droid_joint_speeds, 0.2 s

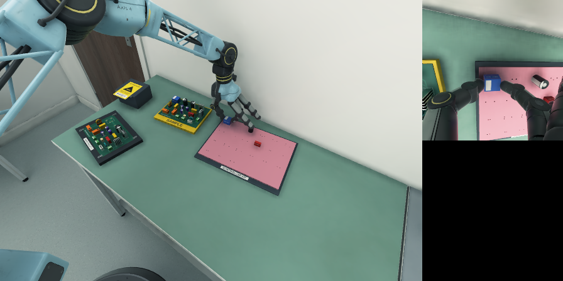R joints 9 67 -36 68 30 54 71, 787 -429 45, -7 -14 -99, -42 -89 16, 28, tips 0 -27 176, 30 124 158, 0 24 178, -30 120 161. Torso joints 560. Camera 96 -399 674, 66 4 -75, 7 -100 1

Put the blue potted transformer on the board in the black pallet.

[0.00, -0.02, -0.01, 0.00, -0.01, 0.01, 0.00, 0.92, 0.000, 0.008, -0.002, 0.000, -0.026, 0.021, 0.000, -0.015, -0.004, 0.000, -0.036, 0.032, 0.000]
